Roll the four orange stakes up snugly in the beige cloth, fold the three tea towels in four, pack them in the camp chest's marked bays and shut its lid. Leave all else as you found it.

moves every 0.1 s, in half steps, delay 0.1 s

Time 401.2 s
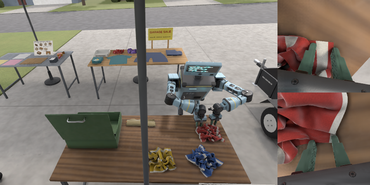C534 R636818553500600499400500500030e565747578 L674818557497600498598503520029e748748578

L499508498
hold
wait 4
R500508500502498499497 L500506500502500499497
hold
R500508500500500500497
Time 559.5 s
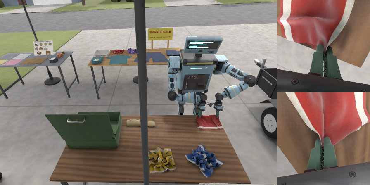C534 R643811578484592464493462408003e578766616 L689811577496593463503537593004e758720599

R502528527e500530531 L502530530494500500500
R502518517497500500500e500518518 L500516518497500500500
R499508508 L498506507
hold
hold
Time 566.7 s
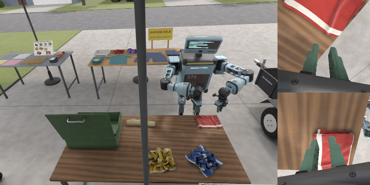C534 R620769556500600500472500596020e555715597 L676769551500600499594500533020e740699590

R498500489500464500500 L496500493500512500500
R498500489500464500500 L496500493500512500500
R500500487500462500500 L498500494500512500500e492494497
R498500486500462500500 L496500495500512500500
R498500486500462500500 L498500494500512500500
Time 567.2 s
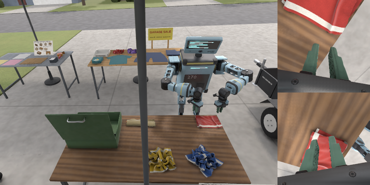C534 R619769553500600500440500580020e556715596 L675769549500600499598500522020e739698589

R498498486500462500500 L498500494500512500500
R500500487500462500500 L499500496500512500500
R500500487500462500500 L498500494500510500500
R498500486498464501500 L498500494500510500500
R498500486498464501500 L496500495500512500500
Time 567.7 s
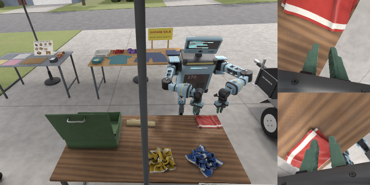C534 R619769549500600500416500554020e558714596 L674769548500600499599501511020e738699589

R498500486500462500500 L497500497500512500500
R500500487500462500500 L497500497502512499500
R498500486500462500500 L498500494502512499500
R498500486500462500500 L498500494500512500500
R498500486500462500500 L498500494500510500500
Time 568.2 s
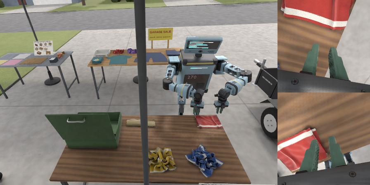C534 R619769545500600500402500522020e560714595 L674769546500600500600500500020e736699588

R500500487500464500500 L498500494500510500500
R499500493499478498500
R500500497
hold
hold
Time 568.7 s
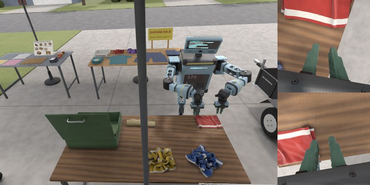C534 R618769543501600500400501505020e561713595 L673769546500600500600500495020e736699588

hold
B503497500
B509491500
B515483500
B520477500
B524472499
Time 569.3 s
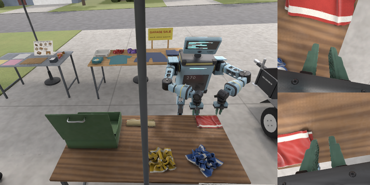C534 R612769538500600500400500505020e554713589 L667769540500600500600500495020e729699583

B528469499
B530467499
L499502498 B531466500
B530466500
B529468500
